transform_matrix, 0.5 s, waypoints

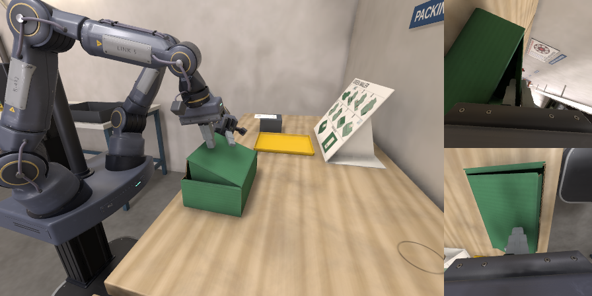R 512 9 147, 16 21 -96, -99 -3 -17, 0. L 543 96 108, 46 -87 -19, 36 -1 93, 8. Base. Camera 719 -500 359, -30 87 -38, 95 32 -2
right matrix: 0.064 -0.985 0.159 0.512 -0.977 -0.029 0.211 0.009 -0.203 -0.169 -0.965 0.147; gripper: 0.000
left matrix: 0.812 0.361 0.459 0.543 0.496 -0.012 -0.868 0.096 -0.308 0.932 -0.189 0.108; gripper: 0.008
base: 0.000 0.000 0.000

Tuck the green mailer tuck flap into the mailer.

right matrix: 0.064 -0.985 0.162 0.511 -0.977 -0.029 0.211 0.009 -0.203 -0.172 -0.964 0.144; gripper: 0.001
left matrix: 0.812 0.360 0.459 0.516 0.493 -0.003 -0.870 0.151 -0.312 0.933 -0.180 0.121; gripper: 0.019
